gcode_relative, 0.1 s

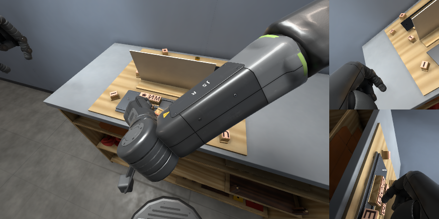R 387 91 933, 63 -29 -72, 47 88 6, 20, tips 15 22 124, 15 71 125, 6 44 74, -10 40 66, -22 39 59. L 391 398 1106, 0 0 -100, -98 17 0, 25, tips 15 -19 124, 15 -75 125, 6 -43 74, -10 -40 66, -21 -39 59. Base. Head 7 42. Camera 147 13 1271, 63 9 -77, 12 -99 -2

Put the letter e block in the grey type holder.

T1 G91 G1 X3.2 Y-1.4 Z-1.6 A-1.4 B1.1 C0.0 S20.3
T2 G91 G1 X0.0 Y0.0 Z0.0 A0.0 B0.0 C0.0 S25.1
